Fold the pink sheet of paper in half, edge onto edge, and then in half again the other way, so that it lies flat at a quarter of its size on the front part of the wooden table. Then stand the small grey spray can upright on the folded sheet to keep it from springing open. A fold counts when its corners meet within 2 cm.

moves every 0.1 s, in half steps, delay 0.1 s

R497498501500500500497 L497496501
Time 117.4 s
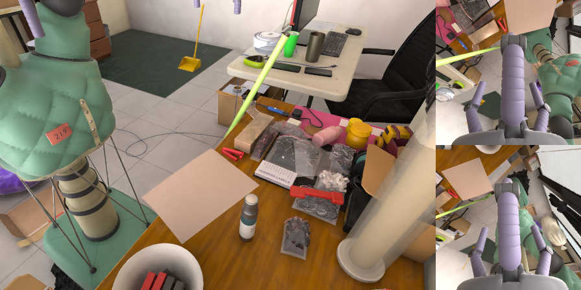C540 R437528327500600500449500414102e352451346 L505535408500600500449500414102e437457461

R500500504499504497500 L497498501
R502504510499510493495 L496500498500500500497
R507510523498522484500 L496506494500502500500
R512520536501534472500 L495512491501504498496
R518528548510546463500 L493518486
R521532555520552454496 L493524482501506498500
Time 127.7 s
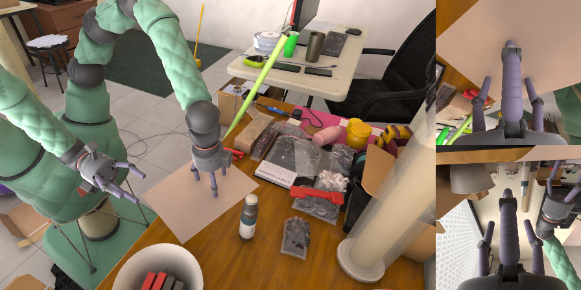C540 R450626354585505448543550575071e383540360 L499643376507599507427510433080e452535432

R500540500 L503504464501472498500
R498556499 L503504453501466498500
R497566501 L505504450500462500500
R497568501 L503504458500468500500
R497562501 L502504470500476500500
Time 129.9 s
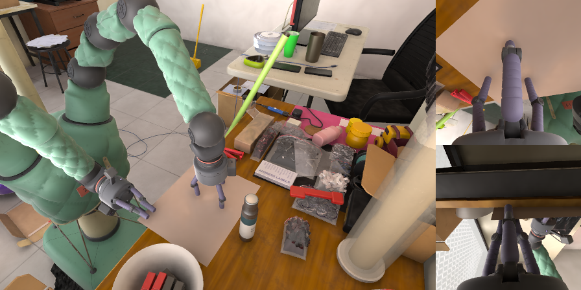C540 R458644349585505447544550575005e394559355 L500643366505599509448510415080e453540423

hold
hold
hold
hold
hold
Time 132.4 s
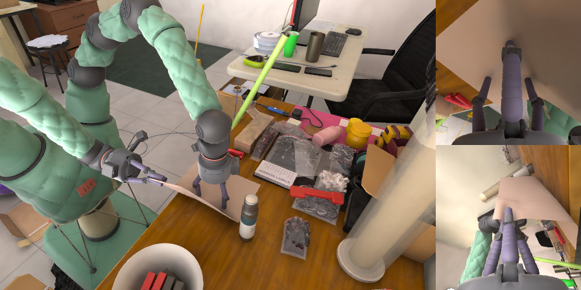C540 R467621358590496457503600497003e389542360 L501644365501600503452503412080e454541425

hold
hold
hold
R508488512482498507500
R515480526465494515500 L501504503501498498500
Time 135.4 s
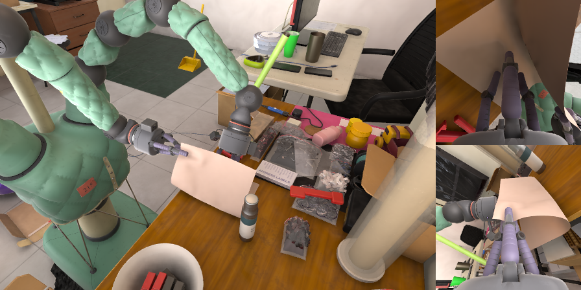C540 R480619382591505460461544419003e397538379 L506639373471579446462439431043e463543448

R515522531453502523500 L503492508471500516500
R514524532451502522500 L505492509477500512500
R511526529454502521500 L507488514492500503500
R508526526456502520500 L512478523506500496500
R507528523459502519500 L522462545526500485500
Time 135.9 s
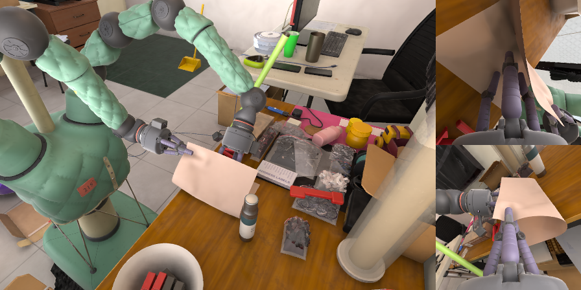C540 R483624387590506457456516411003e401542385 L507638375465569436467427440044e466546452

R506530522459502519500 L533444565546500475500
R506536520456502520500 L541432575559504465500
R505540518454502519500 L544426574567512457507
R506546516454502521500 L539434555560532454500
R504550515454500521500 L531444533551552455512
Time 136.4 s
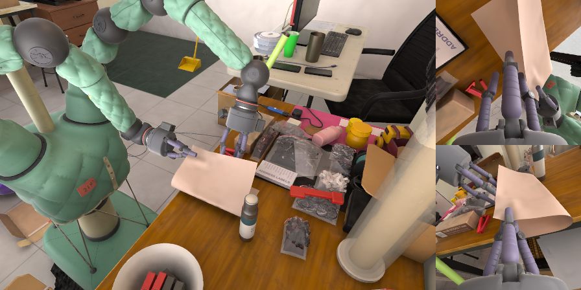C540 R485631391588504454455481413003e407548391 L513628387478590463454457423045e460536453

R503548512456500520500 L524452515542568460500
R502544510461500518500 L517458501539578462512
R501534507470500513500 L512464492531582464500
R500524504479500508500 L506472485525586467505
R497514501489500506500 L503480479515588472500
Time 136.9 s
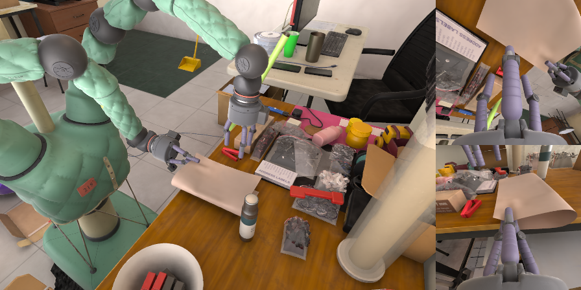C540 R486640393588502452459453422003e412558395 L518619389495600494415493447065e455532445

L498484475509590475505
R498498499 L493490471503592479500
L490494467500592480505
L489496465499592482500
L489498467499588482500
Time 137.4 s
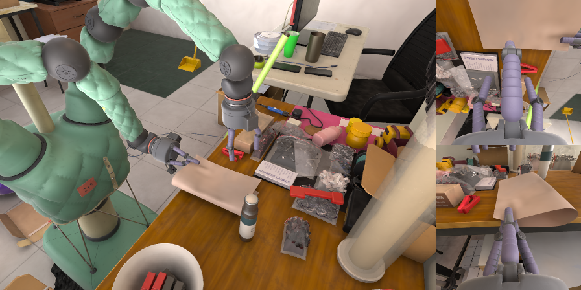C540 R486642394588502452460450424003e413559396 L518617385508600498400508500079e451529443

L491498472500574485500
L492496479500556489500
L493496486499534493500
hold
hold
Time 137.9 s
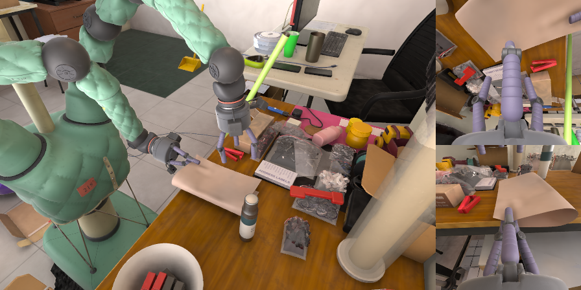C540 R486642394588502452460450423003e413559396 L517618380515598492413517546078e449527443

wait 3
R497498497
R496498494
R493498486500502500500
R491496481500504500500
R489496475
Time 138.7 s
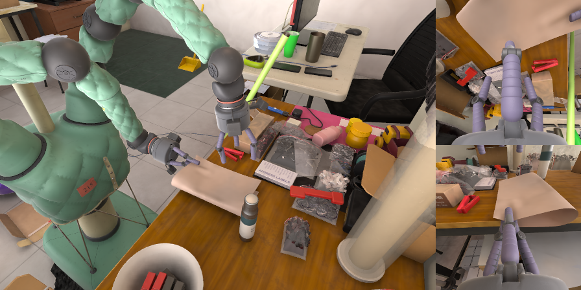C540 R486642393588502452460450424003e413559395 L516618380516598491414518547078e449527443

R489496475498506499500
R490496478
R493496486
R495496491500502500500
hold
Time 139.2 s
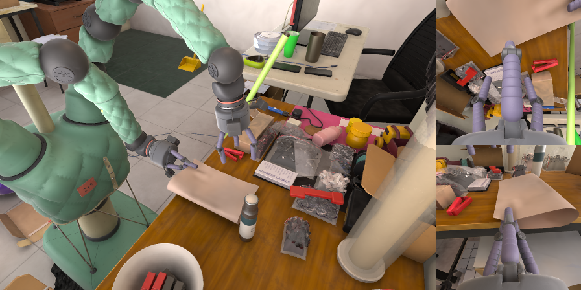C540 R484642389586502450457449425003e413559393 L516618380516598491414518547078e449527443

hold
hold
R496494498503500499500
R495490496503500497500
R492480492509500495500
R490472487512500492500
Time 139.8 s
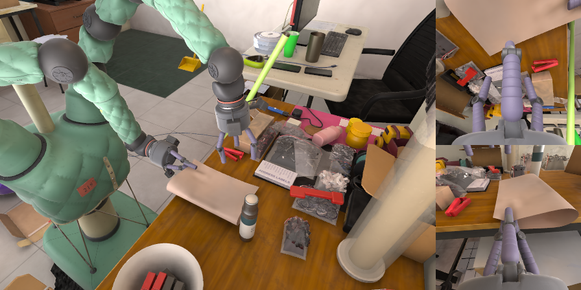C540 R484642388586502449457450425003e413559393 L516618380516598491414518547078e449527443

R489464486515500491500
R489462484515500491500
R490468487512500492500
R493476490509500495500
R493486495506500496500
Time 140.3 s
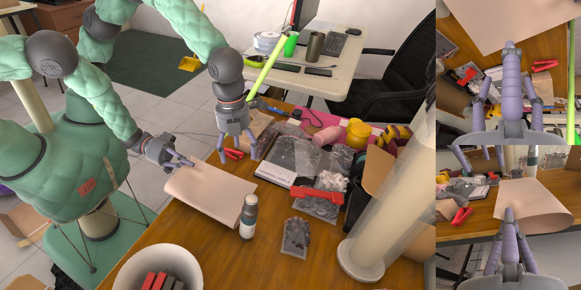C540 R483636386586502450455459421003e410553390 L516618380516598491414518547078e449527443

hold
R496494498
hold
hold
hold
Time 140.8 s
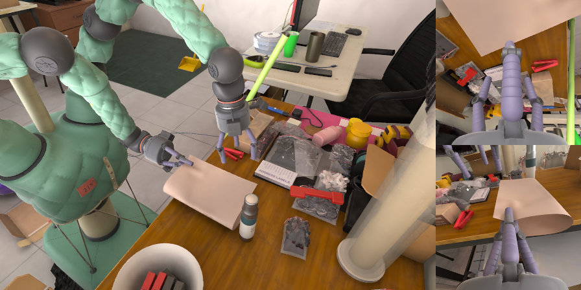C540 R482634385586502450454462419003e409552389 L516618380516598491414518547078e449527443

L495500498497504503522
L491502496489508506500
L485510494475516511500
L480514491462524516500
L473520488450532519500
L469520486442536522500
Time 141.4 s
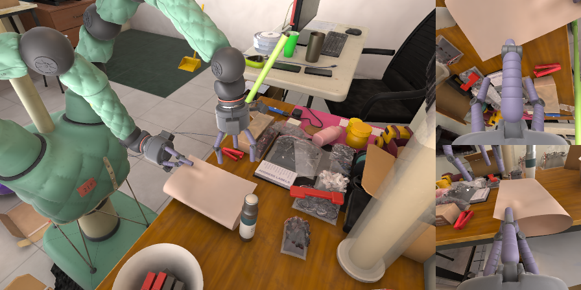C540 R482634385586502450454462419003e409552389 L515619379510598481416519551091e449527446

L467522485439538523500
L468520484437540524500
L468520484437540524500
L468518484434540525500
L469516482436540526500
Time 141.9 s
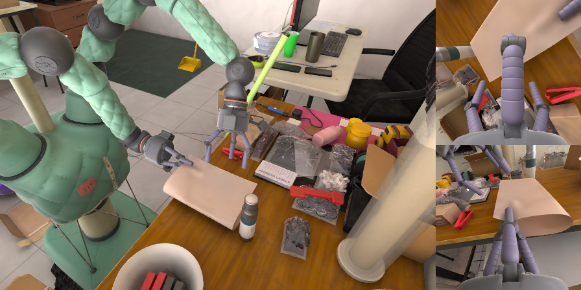C540 R482634385586502450454462419003e409552389 L509624376488585449426527561100e455531454

L468514479439538523500
L465518465455528517500
L460524452472516509500
L463526451
L470526458
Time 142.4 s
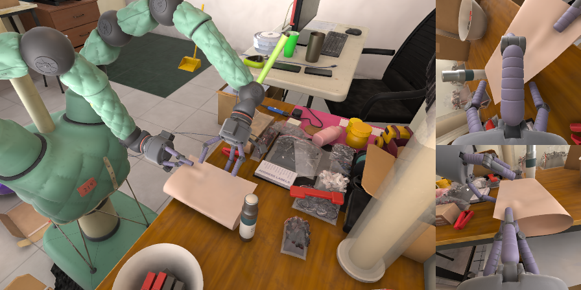C540 R482634385586502450454462419003e409552389 L503628371461556427436541565100e465544453

L483522475
L490516487
hold
hold
R499500502 L497500501
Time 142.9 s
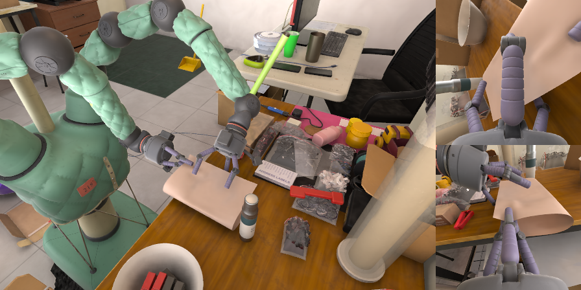C540 R482634385586502450454462419003e409552389 L499633366460554426437542565100e466547450

R499502502497500501500 L500498504
R502506505497498503500 L506498511
R503508508494498504500 L510498517
R506514511492496503500 L514498524
R510516513491496505500 L516498529
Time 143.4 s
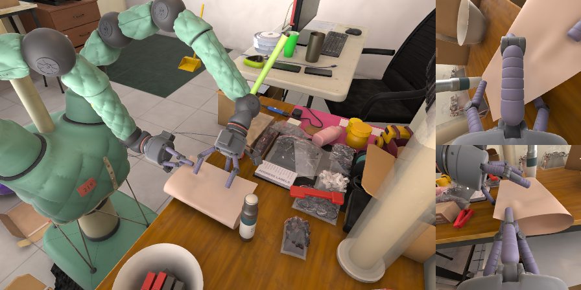C540 R483635386587502450455461420003e410553389 L500633367460554426437542565100e466547451

R513518515489496504500 L519496530
R515518515489496504500 L521496531
R515520515489496504500 L523496528
R517516516491496505500 L522498525
R514514513 L519498522
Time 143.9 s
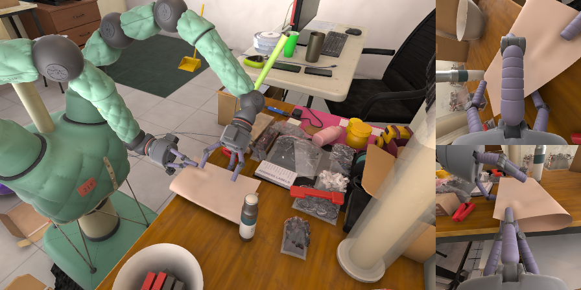C540 R486639389588502452458454422003e412557391 L504633373460554426437542565100e467548454

R512510512494498504500 L514498517
R509508509 L510498511
R507504505 L508496508
R503500503497498501500
hold
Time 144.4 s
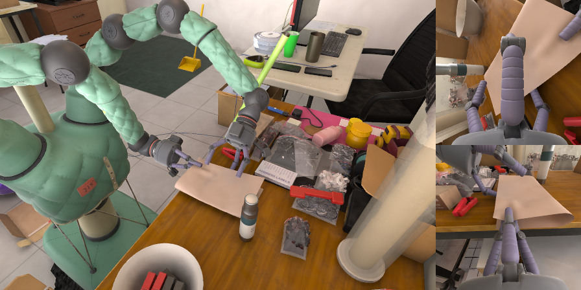C540 R488642391588502453460450423003e414560393 L508633376460554426437542565099e468550455

hold
R498498499500500500500
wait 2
R498500499
L498496499503500499500
R498502499 L498494504506500496500
L501490507514500493500
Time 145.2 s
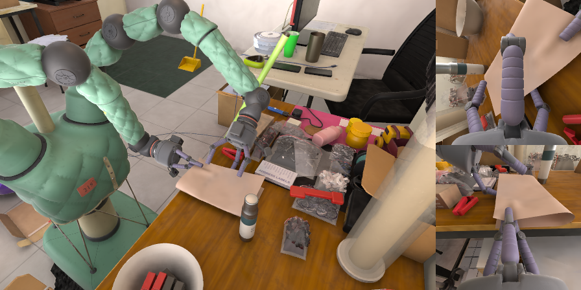C540 R489643391589502454461450423003e414561393 L508633376460554426437542565100e468550455

L507484514531496490500
L512478518548490486497
L511474516562482484500
L509470510569476482493
L503468499572472481500
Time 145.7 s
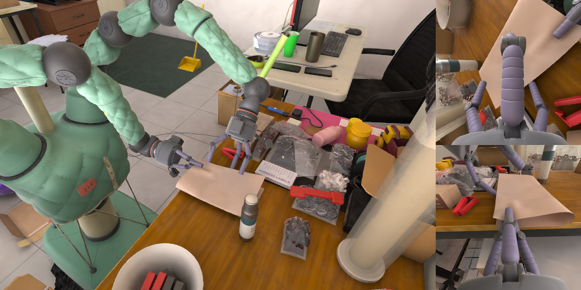C540 R489643391589501454461450423003e414561393 L509631379467571438436532570100e464542454

L501466487571468479487
L500472470564462474500
L504480451557458466495
L508490438546454461500
L510494432538454460500
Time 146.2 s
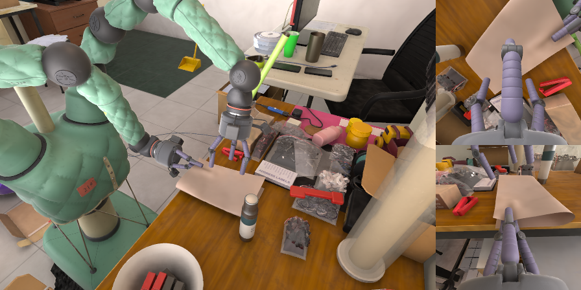C540 R489643391589501454460450423003e414561393 L510626376489595472424510564082e455533445

L510496443527462464500
L506498457518472473500
L504498476510484483500
L501496487504492491497
hold
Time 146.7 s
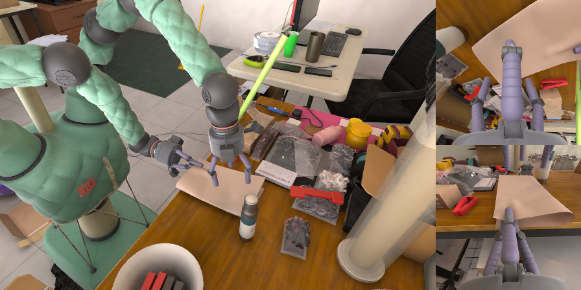C540 R489643391589501454461450423003e414561393 L512626366514599491414517547082e451532433

hold
hold
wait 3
L498506499
L496518498
L497540497
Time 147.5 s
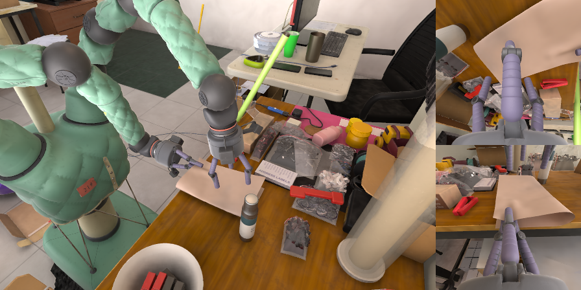C540 R489643391589501454461450423003e414561393 L512626365516598491413518546079e451532433

L496558494
L496566494
L496564494500498500500
L497552497
R496500498500500500511 L496542498
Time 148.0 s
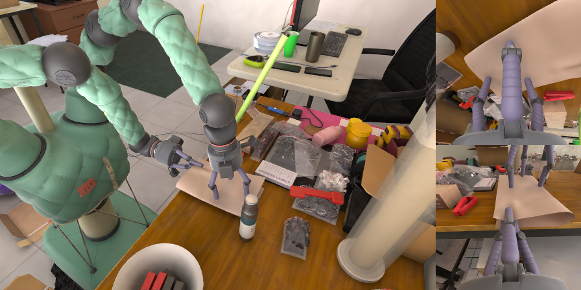C540 R489643391589501454461450423003e414561393 L512638364516598492413518546079e453537430

R496498498 L498528499
R496494498 L497518501
R496490498
R496486500
R489488506499500497500
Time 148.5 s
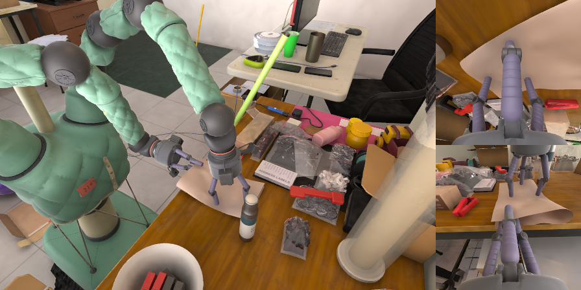C540 R488642391589501454461450423014e414560392 L512643364516598492413518546079e455539429

R480490511496500494500
R466494518
R452496525
R443496530
R441496531501500498500 L496502498
